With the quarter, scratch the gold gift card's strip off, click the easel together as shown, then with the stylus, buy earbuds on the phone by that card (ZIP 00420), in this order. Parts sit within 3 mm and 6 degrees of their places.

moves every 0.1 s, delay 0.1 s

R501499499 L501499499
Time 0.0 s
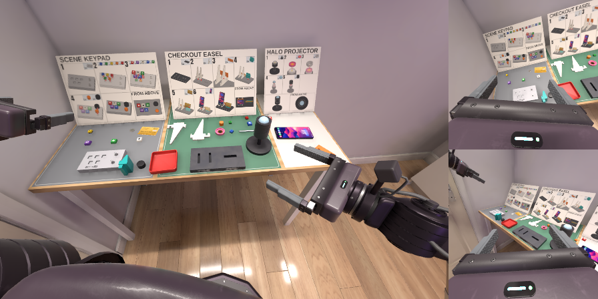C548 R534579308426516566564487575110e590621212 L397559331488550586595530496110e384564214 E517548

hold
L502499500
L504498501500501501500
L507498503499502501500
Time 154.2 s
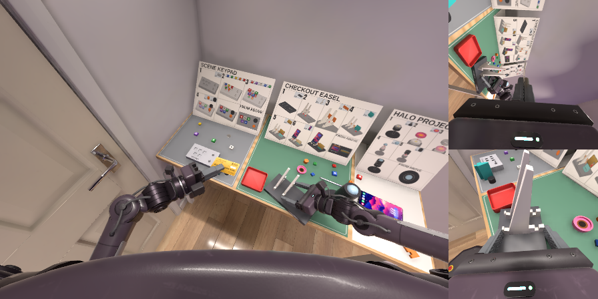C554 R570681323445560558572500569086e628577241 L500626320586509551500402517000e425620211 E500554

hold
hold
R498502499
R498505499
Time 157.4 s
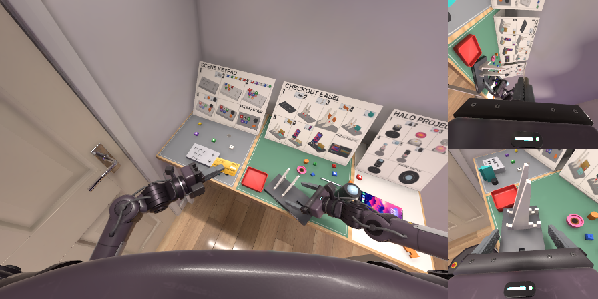C554 R575673317445561557572500569105e631567238 L500626320586509551500402517000e425620211 E500554

R498460485500499503500
R480465487500497505500
R464472488500496507500
R455476487500496509500
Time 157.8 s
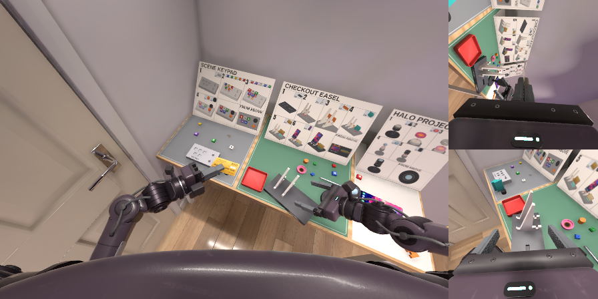C554 R574657311442559557571502570105e633550237 L500626320586509551500402517000e425620211 E500554

R452477486500496510500
R451478485500496510500
R450478485500496509500
R450478485500496509500
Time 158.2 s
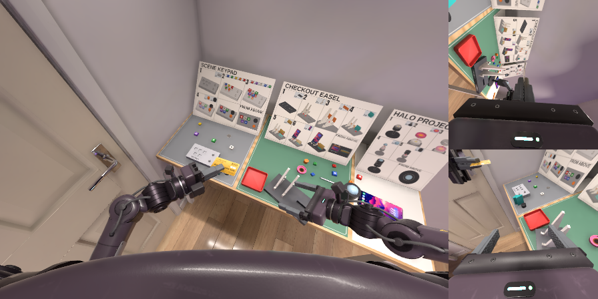C554 R554647305431550553566512574105e633550237 L500626320586509551500402517000e425620211 E500554

R454480487500496509500
R472487492500497506500
R491495496
hold
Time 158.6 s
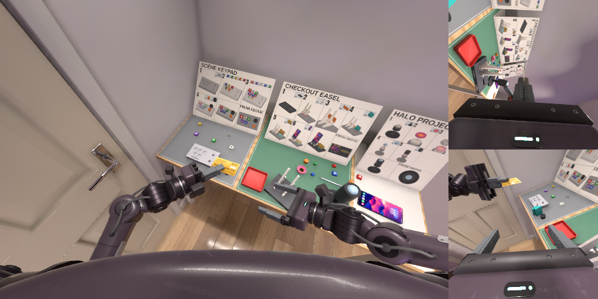C554 R536639300423541549560520578105e633555237 L500626320586509551500402517000e426620211 E500554

hold
hold
hold
B500497498
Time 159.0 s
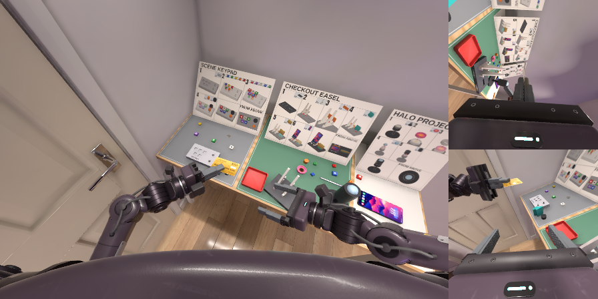C554 R536639300423541548559520578105e633555237 L500626320586509551500402517000e426620211 E500554

B502488492
B504475484
B506463476
B508455471
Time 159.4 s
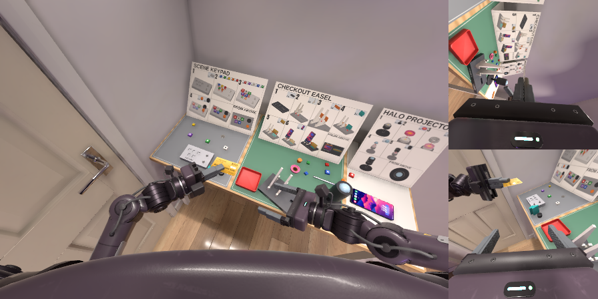C554 R537639300423542548560520578105e633555238 L501626320586508551499402517000e426620211 E500554

B508450468
B508448466
B508451468
B507457472
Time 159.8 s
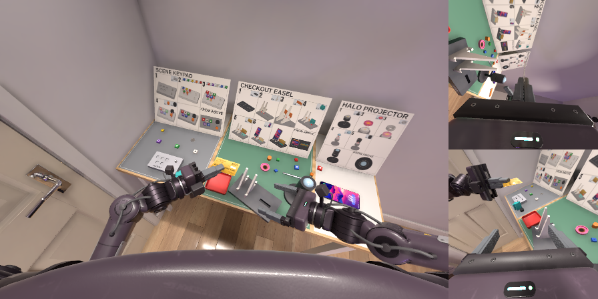C554 R536639300423541548559520578105e629554238 L500626319586509551500402517000e422620209 E500554

B505466477
B503477484
B502490493
hold
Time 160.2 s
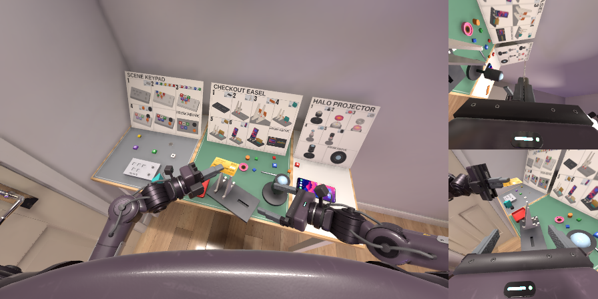C554 R535639300423541548559520578105e630555237 L499626319586509551500402517000e423620210 E500554

hold
hold
hold
hold
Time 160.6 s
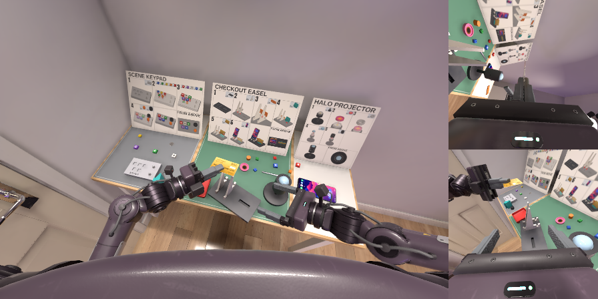C554 R536639300423541548559520578105e634555237 L501626320586509551500402517000e427620211 E500554

hold
hold
hold
R513496512489503501484
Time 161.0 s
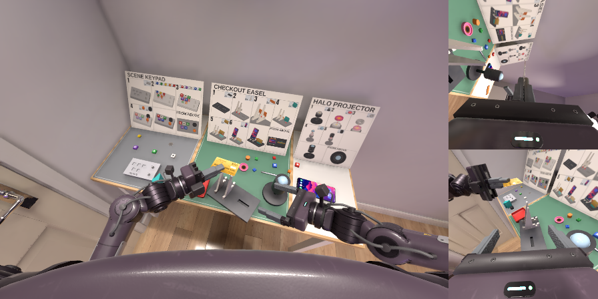C554 R536639300423541548559520578105e633555237 L500626320586509551500402517000e425620211 E500554

R530492525478507503500
R538493526474509504500
R539495521472510504500
R540498515472512502500
